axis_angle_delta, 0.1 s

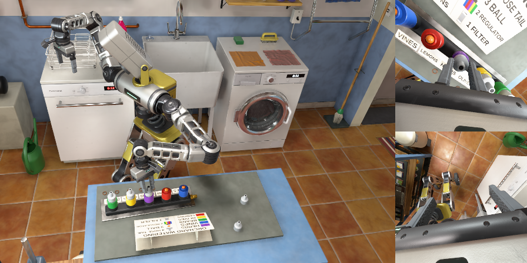R 251 -316 418, 0 0 -100, 0 -100 0, 110. L 346 369 146, 3 24 -97, 99 -14 0, 31. Base. Camera 990 1098 1316, -60 -46 -65, -66 75 8

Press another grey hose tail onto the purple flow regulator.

right position: 0.0 0.0 0.0
left position: 0.0 0.0 0.0; rotation: -0.44 0.88 -0.17 0.2
base: 0.0 0.0 0.0
